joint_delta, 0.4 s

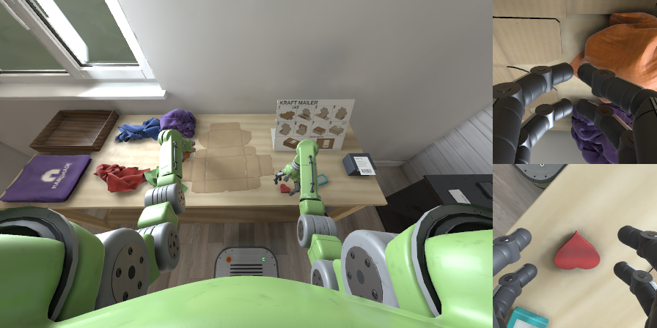R joints 7 -8 45 61 64 -141 4, 445 -202 871, -19 18 -97, 69 73 0, 74, tips 18 -45 147, 18 45 147, -18 45 147, -18 -45 147. L joints 14 18 29 41 25 -70 -83, 689 330 870, 48 3 -88, -7 100 0, 3, tips 18 9 147, 18 -9 147, -18 -9 146, -18 9 146. Torso joints 803. Base. Head 0 58. Camera 103 0 1635, 53 0 -85, -1 -100 0

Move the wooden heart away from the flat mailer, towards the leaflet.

R499543410492426600418502t500499500i500500500m500500500r500500500 L500499501501500499500499t500500500m500500500r500500500 B500500500
